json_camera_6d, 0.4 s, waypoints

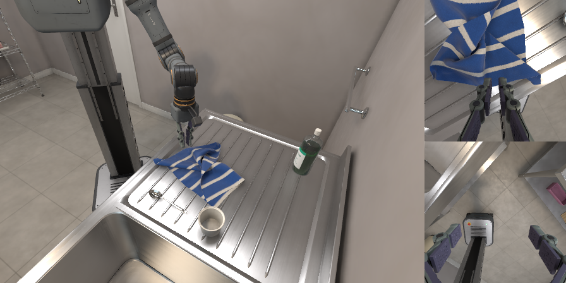R -558 59 426, -5 74 67, -96 15 -24, 106. L -92 -2 781, -5 79 61, -86 27 -43, 12. Camera 601, 5 -74 -67
{"right": {"position": [-0.558, 0.059, 0.426], "rotation": [0.277, 0.652, -0.706, -0.959, 0.149, -0.239], "gripper": 0.106}, "left": {"position": [-0.092, -0.002, 0.781], "rotation": [0.510, 0.544, -0.666, -0.858, 0.273, -0.434], "gripper": 0.012}}

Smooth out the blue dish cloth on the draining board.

{"right": {"position": [-0.557, 0.059, 0.426], "rotation": [0.277, 0.651, -0.707, -0.959, 0.149, -0.239], "gripper": 0.106}, "left": {"position": [-0.072, 0.011, 0.740], "rotation": [0.202, 0.523, -0.828, -0.975, 0.026, -0.222], "gripper": 0.018}}
